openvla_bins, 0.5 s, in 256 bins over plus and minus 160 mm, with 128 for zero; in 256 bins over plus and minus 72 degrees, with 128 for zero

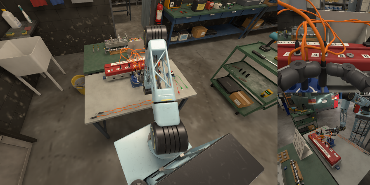R 19 -232 1127, -24 -75 61, 97 -20 14, 7, tips 0 -17 157, 30 94 177, 0 13 159, -30 95 177. Base. Camera 974, 0 -59 -81

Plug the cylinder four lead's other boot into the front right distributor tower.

127 132 137 127 128 128 0 128 128 128 128 128 128 128 128 128 128 128 128 128 128 128
